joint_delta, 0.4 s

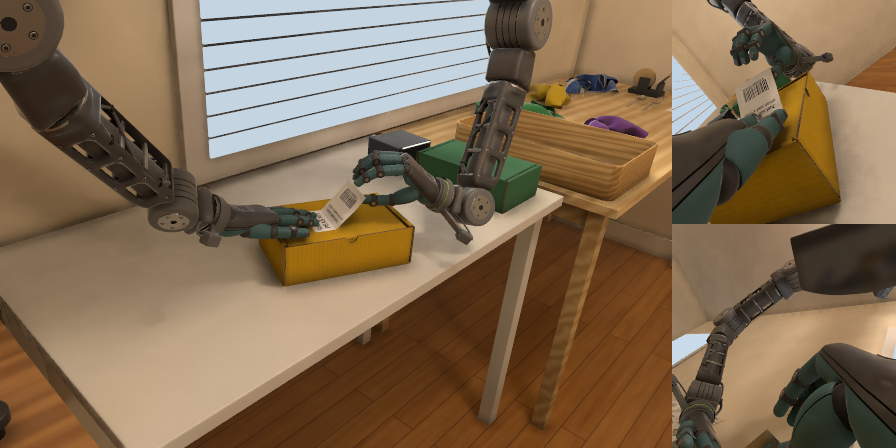R joints -10 31 -86 63 25 89 -35, 76 -48 881, 67 71 -22, 0 30 95, 25, tips 15 26 125, 21 66 126, 4 66 125, -13 67 122. L joints 26 46 -102 87 -30 21 42, 151 102 767, -6 -30 -95, 15 94 -31, 32, tips 55 -104 74, 27 -145 94, 5 -157 97, -17 -148 94. Torso joints 638. Base. Camera -450 680 1271, 56 -69 -46, -77 -64 4

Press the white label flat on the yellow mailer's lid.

R500501500502500499500498t500501500i500501500m500500500r500500500 L498491498484497495503486t500500500i500503503m499505507r500504504 B500500500
